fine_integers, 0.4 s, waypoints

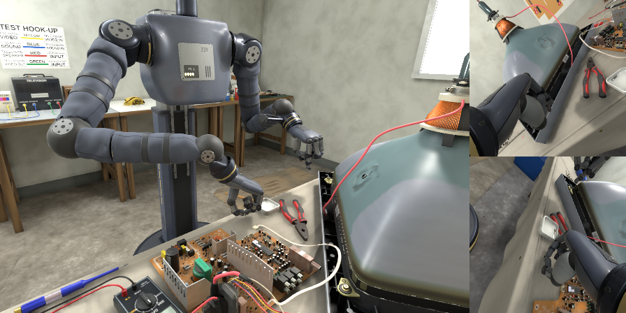R 456 -31 712, 15 -4 -99, 13 99 -2, 0, tips 17 38 106, 19 54 108, 6 44 68, -10 41 61, -22 40 55. L 435 225 802, 32 1 -95, -95 5 -32, 0, tips 21 -44 80, 18 -47 124, 6 -44 75, -10 -40 66, -22 -39 60. Base. Camera 955 -409 1108, -78 53 -34, 55 83 2
45559,-3130,71243,1956,29858,-519,0,1724,3795,10640,1881,5384,10797,638,4391,6833,-972,4107,6099,-2155,4029,5510,43547,22476,80206,-19890,20883,-3219,0,2056,-4408,8018,1763,-4738,12443,589,-4367,7466,-1003,-4035,6597,-2243,-3879,5991,0,0,0

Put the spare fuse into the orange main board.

45735,-3958,71318,6289,29163,-619,0,1757,4052,10523,1856,5210,10777,624,4384,6903,-977,4109,6087,-2127,4035,5500,43537,22477,80199,-19892,20882,-3221,15,2055,-4418,8001,1725,-4703,12402,567,-4310,7448,-1001,-4036,6589,-2227,-3833,5994,0,-2,0
